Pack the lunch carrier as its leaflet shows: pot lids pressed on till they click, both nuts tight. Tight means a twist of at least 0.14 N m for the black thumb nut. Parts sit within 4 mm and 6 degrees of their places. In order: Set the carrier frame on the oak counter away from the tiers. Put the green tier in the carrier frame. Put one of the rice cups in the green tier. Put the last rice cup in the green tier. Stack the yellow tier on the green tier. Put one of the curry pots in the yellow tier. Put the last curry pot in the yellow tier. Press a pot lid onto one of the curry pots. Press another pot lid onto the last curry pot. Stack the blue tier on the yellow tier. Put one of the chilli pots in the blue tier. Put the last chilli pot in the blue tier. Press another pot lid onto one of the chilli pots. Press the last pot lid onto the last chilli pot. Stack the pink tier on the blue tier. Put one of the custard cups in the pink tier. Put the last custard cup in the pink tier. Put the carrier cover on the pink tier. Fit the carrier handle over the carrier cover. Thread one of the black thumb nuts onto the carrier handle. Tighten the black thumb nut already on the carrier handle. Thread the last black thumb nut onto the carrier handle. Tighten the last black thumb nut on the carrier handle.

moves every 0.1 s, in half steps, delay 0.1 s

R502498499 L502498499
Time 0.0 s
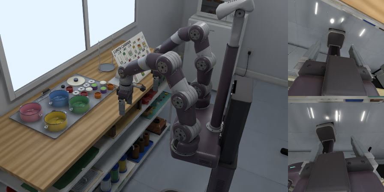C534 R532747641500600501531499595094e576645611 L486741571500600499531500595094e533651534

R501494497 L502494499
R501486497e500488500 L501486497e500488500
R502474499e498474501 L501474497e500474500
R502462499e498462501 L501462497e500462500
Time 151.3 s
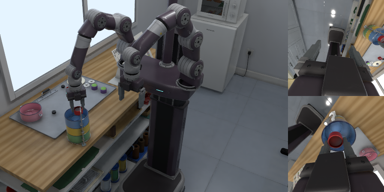C534 R421746572500600500408500460045e449630599 L494700529501600500414500551094e542610567

R503544487
R503552495
R502550499
R502538501
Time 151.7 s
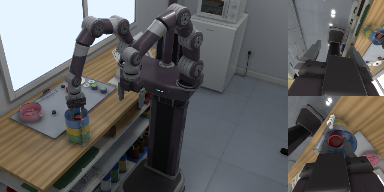C534 R421756569500600501408501460045e446636594 L494700529501600500414500551094e542610567

R503526503
R502518501
R502512501
hold
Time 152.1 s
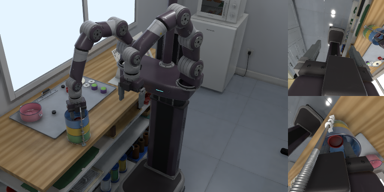C534 R421762569500600500408500460045e444642592 L494700529501600500414500551094e542610567

hold
hold
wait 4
R501500504500500500514
R501500504500500500508
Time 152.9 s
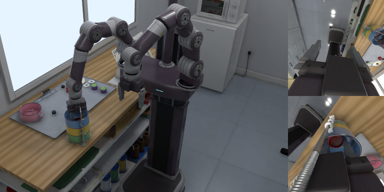C534 R421762569500600500408500460046e444642592 L494700529501600500414500551094e542610567

R502498501
hold
R502486501
R502468501
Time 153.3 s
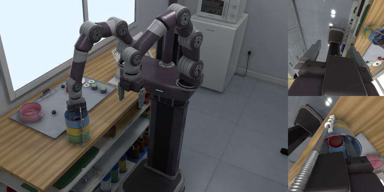C534 R421762570500600500408500460053e444642592 L494700529501600500414500551094e542610567

R502448499
R502432501
R499434513
R494450531500500500500
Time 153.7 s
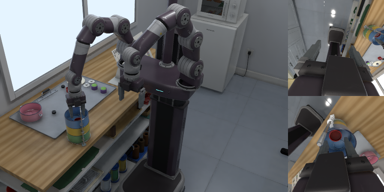C534 R421750570500600500408500460053e447635595 L494700529501600500414500551094e542610567

R478470556
R456486579
R437496592
R426500600500502500500
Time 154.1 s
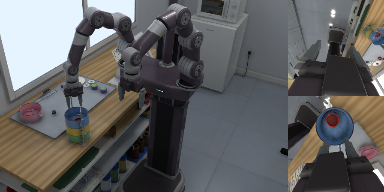C534 R414745583500600500408500460053e446629604 L495700529501600500414500551094e542610567

R425500602
R425498602
R429500603
R430504607503502503500
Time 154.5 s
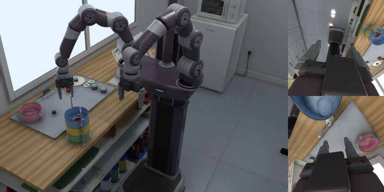C534 R398745604501600499408500460053e437630617 L494700529501600500414500551094e542610567

R439512610
R449520614
R462530617
R475538619502502501500
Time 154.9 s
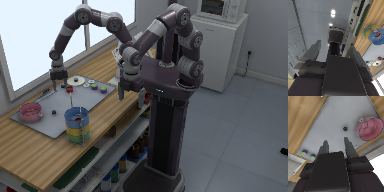C534 R386749628500600499408500461053e429634630 L494700529501600500414500551094e542610567

R489544617
R497550617
R502552618
R504554617502502501500
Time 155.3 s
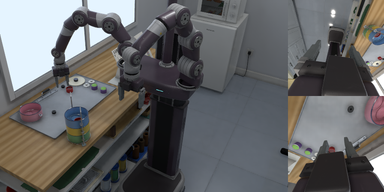C534 R384759653501600499408500462053e424643644 L494700529501600500414500551094e542610567

R504552611
R504548603
R504540588
R505532571
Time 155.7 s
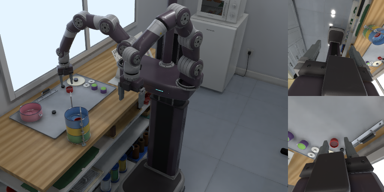C534 R385770675501600499407500463053e422653659 L494700529501600500414500551094e542610567

R504524551
R503514532
R503506518501502502500
R502502506
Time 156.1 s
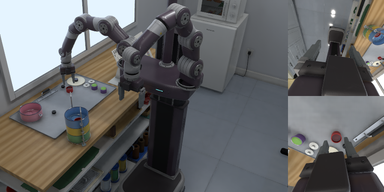C534 R385774685501600500407500463053e422660667 L494700529501600500414500551094e542610567

hold
hold
hold
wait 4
R502512499500500500508
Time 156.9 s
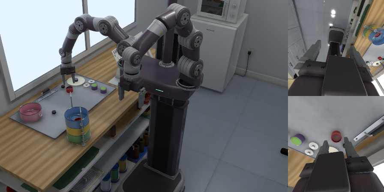C534 R385775685500600500407500463053e422660667 L494700529501600500414500551094e542610567

R501528498
R503542497
R502548499
R502544501502498501500
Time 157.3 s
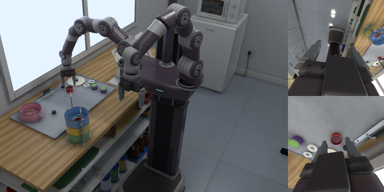C534 R385780685500600500407500463061e421665668 L494700529501600500414500551094e542610567

R502534501
R502522499
R502514499
hold
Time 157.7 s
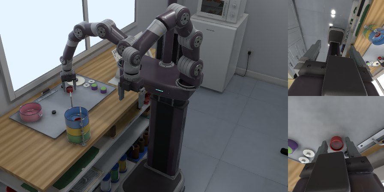C534 R385789685500600501407500463061e419673668 L494700529501600500414500551094e542610567

hold
R502498499
hold
R502498499500500500479
